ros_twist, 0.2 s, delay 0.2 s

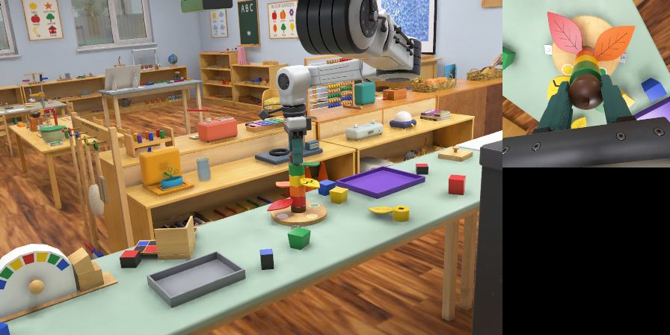R 823 -218 985, 0 0 -100, 93 -37 0, 39. Base. Camera -353 521 1368, 86 -43 -28, -47 -88 -7

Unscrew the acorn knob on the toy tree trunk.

twist: {linear: {x: 0.002, y: -0.001, z: 0.001}, angular: {x: 0.01, y: 0.01, z: 1.92}}
gripper: {position: 0.029}
cmd_vel: {linear: {x: 0.000, y: 0.000}, angular: {z: 0.00}}
